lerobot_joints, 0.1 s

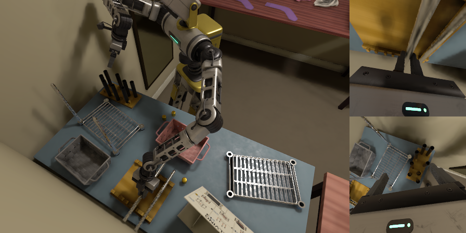R joints 118 29 -93 117 88 -99 110, 419 -105 355, 46 -21 -87, -43 -90 0, 110. L joints 81 57 -111 67 72 -42 -127, 566 488 59, 42 22 -88, -47 88 0, 15. Torso joints 457. Base. Camera 525 756 986, -26 -50 -82, -87 49 -2
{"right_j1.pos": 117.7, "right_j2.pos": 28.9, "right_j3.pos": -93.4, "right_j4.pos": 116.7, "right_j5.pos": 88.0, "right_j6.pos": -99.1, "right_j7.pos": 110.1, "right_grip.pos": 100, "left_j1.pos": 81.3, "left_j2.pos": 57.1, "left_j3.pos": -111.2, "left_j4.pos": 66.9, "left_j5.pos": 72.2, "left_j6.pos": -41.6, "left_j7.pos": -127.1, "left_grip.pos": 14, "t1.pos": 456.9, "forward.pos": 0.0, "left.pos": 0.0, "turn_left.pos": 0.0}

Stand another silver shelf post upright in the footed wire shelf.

{"right_j1.pos": 117.8, "right_j2.pos": 28.9, "right_j3.pos": -93.3, "right_j4.pos": 116.7, "right_j5.pos": 88.1, "right_j6.pos": -99.1, "right_j7.pos": 110.1, "right_grip.pos": 100, "left_j1.pos": 86.9, "left_j2.pos": 59.1, "left_j3.pos": -112.8, "left_j4.pos": 72.7, "left_j5.pos": 74.0, "left_j6.pos": -46.9, "left_j7.pos": -123.7, "left_grip.pos": 8, "t1.pos": 456.4, "forward.pos": -0.2, "left.pos": 0.0, "turn_left.pos": 0.0}
